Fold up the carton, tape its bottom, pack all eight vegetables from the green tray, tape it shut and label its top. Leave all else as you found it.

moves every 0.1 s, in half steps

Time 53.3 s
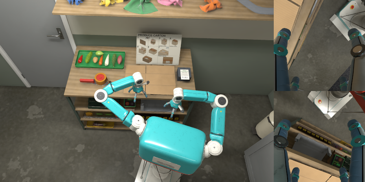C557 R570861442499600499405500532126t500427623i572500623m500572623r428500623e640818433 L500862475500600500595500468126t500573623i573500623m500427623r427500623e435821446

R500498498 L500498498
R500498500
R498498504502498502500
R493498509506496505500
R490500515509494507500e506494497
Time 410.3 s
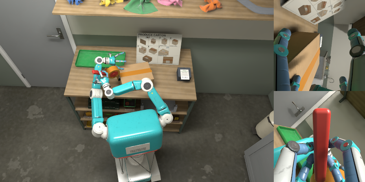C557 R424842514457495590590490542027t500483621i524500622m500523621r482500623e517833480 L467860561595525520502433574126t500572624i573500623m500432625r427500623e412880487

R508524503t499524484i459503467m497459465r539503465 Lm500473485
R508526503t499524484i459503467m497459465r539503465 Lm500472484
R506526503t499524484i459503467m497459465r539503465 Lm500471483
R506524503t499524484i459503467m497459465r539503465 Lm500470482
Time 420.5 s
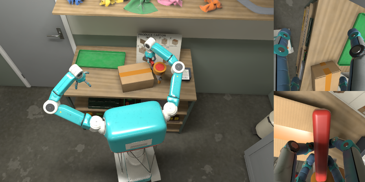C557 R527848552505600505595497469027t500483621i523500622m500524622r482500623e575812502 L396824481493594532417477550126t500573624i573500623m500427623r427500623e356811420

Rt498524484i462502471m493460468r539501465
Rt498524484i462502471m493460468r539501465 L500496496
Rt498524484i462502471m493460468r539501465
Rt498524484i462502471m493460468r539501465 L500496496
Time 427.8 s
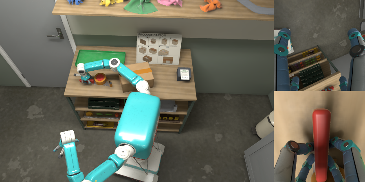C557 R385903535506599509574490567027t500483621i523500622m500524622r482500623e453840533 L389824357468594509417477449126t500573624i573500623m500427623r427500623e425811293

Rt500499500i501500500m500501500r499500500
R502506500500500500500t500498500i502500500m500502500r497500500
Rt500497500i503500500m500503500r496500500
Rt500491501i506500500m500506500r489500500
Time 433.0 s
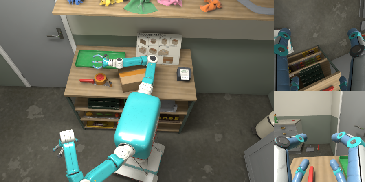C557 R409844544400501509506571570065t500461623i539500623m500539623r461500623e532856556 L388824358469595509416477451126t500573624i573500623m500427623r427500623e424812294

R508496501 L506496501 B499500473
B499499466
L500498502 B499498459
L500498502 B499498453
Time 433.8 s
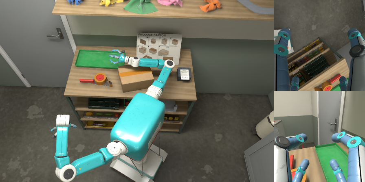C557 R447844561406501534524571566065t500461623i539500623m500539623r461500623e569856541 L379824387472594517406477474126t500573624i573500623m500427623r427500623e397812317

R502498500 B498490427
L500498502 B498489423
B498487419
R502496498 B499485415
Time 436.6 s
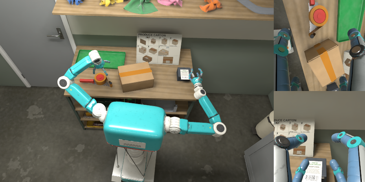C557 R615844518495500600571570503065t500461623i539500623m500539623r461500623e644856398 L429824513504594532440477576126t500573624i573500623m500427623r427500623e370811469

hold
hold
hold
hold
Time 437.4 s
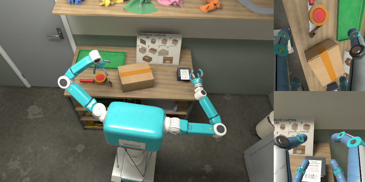C557 R617844515497500600571570502065t500461623i539500623m500539623r461500623e643856394 L430824514505594532441477577126t500573624i573500623m500427623r427500623e371812471

R486576502500504500500i495500500e478620518
R471604525t500505500i495500500m500496500r505500500e458656533 L492498499500498500500
R466612534500502500500t500505500i495500500m500496500r505500500e434662531 L491504505
R472608515500506500500t500504500i495500500r505500500e412656516 L499496494
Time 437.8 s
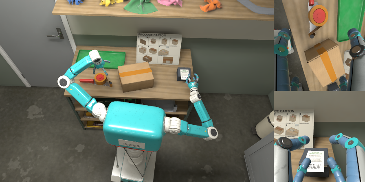C557 R612864520498500600571570501051t500467623i533500623m500532623r467500623e634886401 L429825514505595532440477577126t500573624i573500623m500427623r427500623e370812470

R480604500500508500500t500506499i490500498m500490498r509500498e397640500 L505492491
R484610502500506502500t500501500i499500500m500500501r501500500e388622491 L506498501
R483610508500506502500i501500500m500501500r500500501e388598489 L505500507
R485574504i503500501m500503501r498500501e422558493
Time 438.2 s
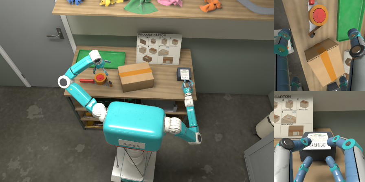C557 R608887521503500600570571498044t500471623i529500623m500528623r471500623e611912401 L430825513505595532440477577126t500573624i573500623m500427623r427500623e371811471

R492528499i501500500 L500496496
R500502498
L502498500500502500500
hold
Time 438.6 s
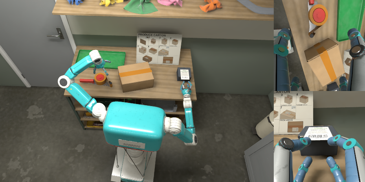C557 R608891521504500600570571497046t500470623i529500623m500529623r470500623e607914400 L430824513505595532441477577126t500573624i573500623m500427623r427500623e371811471

Rt500501500i499500500m500499500r501500500
R501494510t500503500i495500499m500495499r505500499
R501490530t500501500i499500500m500499500r501500500e492504533
R500492538500498500500e485508543
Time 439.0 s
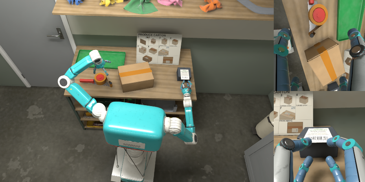C557 R608890524504500600570571497042t500472623i527500623m500527623r473500623e607915404 L430824513505595532441477577126t500573624i573500623m500427623r427500623e371811471

R498494534e484510538
R499496526e484508532
R499496524m500501500e487504529
R500496518e492502519
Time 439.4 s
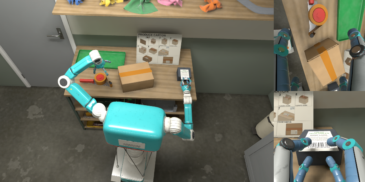C557 R608890531503500600570571498043t500471623i528500623m500528623r472500623e604916411 L430824513505595532441477577126t500573624i573500623m500427623r427500623e371811471

hold
hold
Rt500501500i499500500m500499500r502500500
Rt500505500i496500500m500495500r505500500
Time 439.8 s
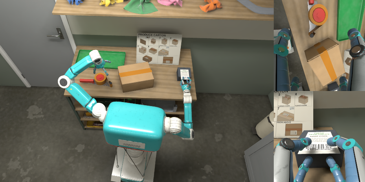C557 R608890532503500600570571498044t500471623i528500623m500529623r472500623e603916412 L430824513505595532441477577126t500573624i573500623m500427623r427500623e371811471

hold
Rt500505500i496500500m500495500r505500500
Rt500505500i496500500m500495500r505500500
Rt500504500i496500500m500495500r505500500
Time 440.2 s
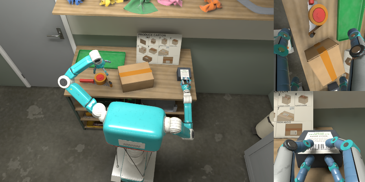C557 R608890532503500600570571498032t500477623i524500623m500523623r478500623e603916412 L430824513505595532441477577126t500573624i573500623m500427623r427500623e371811471

Rt500505500i496500500m500495500r505500500
Rt500505500i496500500m500495500r505500500
Rt500505500i496500500m500495500r505500500
Rt500505500i495500500m500495500r505500500
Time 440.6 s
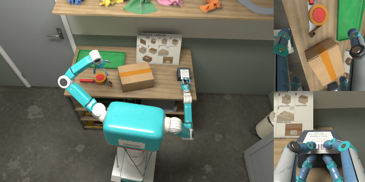C557 R608890532503500600570571498021t500483623i519500623m500518623r483500623e603916412 L430824513505595532441477577126t500573624i573500623m500427623r427500623e371811471

Rt500505500i495500500m500495500r506500500
Rt500505500i495500500m500495500r506500500
Rt500505500i495500500m500495500r506500500
Rt500505500i495500500m500495500r506500500
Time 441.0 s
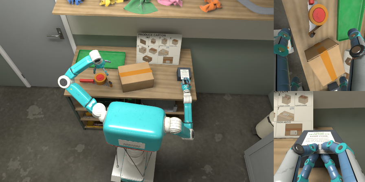C557 R608890532503500600570571498010t500489623i514500623m500512623r489500624e603916412 L430824513505595532441477577126t500573624i573500623m500427623r427500623e371811471

Rt500505500i495500500m500494500r506500500
Rt500499500i495500500m500494500r506500500
Rt500499500i495500500m500494500r506500499
Ri494500499m500494499r502500498 L500498500
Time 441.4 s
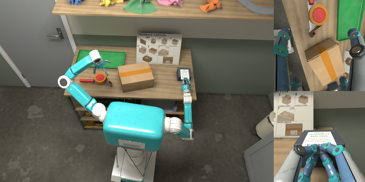C557 R608890532503500600570571498005t500490624i510500624m500508625r492500625e603916412 L430824513505595532441477577126t500573624i573500623m500427623r427500623e371811471

Rt500509496i491500495m500489494r512500493
Rt500517490i480500485m500478483r524500483
Rt500520487i474500479m500472477r530500477
Rr530500477
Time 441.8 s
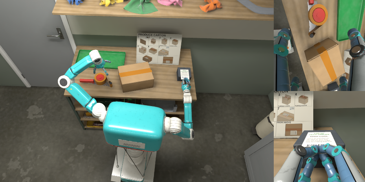C557 R608890532503500600570571498000t500494622i507500622m500506623r494500624e604916412 L430824513505595532441477577126t500573624i573500623m500427623r427500623e371812471

Rt500519486i473500478m500471475r531500474
Rt500519486
hold
hold
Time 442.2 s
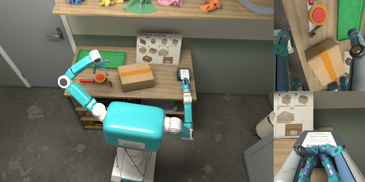C557 R608890532503500600570571498000t500494622i507500622m500505623r494500623e604916412 L430824513505595532441477577126t500573624i573500623m500427623r427500623e371812471

R501492494
R501486492e494502499
R499472488e490506503
R498460482t500519487i474500480e494504503
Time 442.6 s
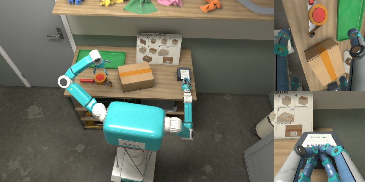C557 R608887531503500600570571498000t500494622i506500622m500505623r494500623e603917413 L430824513505595532441477577126t500573624i573500623m500427623r427500623e371811471

R498446480t500513492i482500488m500478484r524500483e504498504
R501432476r524500482e511490505
R500446478m500478483e511492505
Rm500478484r525500482
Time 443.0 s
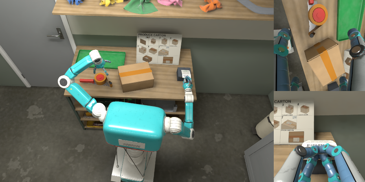C557 R608876526503500600571571498000t500494622i507500622m500506623r494500623e604915414 L430824513505594532441477577126t500573624i573500623m500427623r427500623e371811471

R500494498
hold
hold
hold
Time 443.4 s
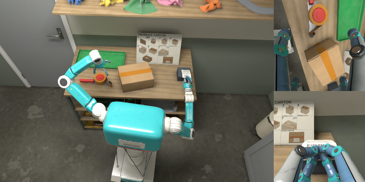C557 R608876526503500600570571498000t500494622i507500622m500506623r494500623e604915414 L430824513505595532441477577126t500573624i573500623m500427623r427500623e371812471

R462466500495478493500 L522514502497496492500t500494500i494500500m500506500r506500500
R426436500489458487500 L543530507492492485500t500488500i488500500m500512500r512500500
R411424500488450483500t500514491i481501487m500477483r527500480 L551536510490490483500m500512500
R409424500488448483500t500516489i478501484m500474479r529500476 L551536510490490483500t500491499i490500499m500511499r509500499
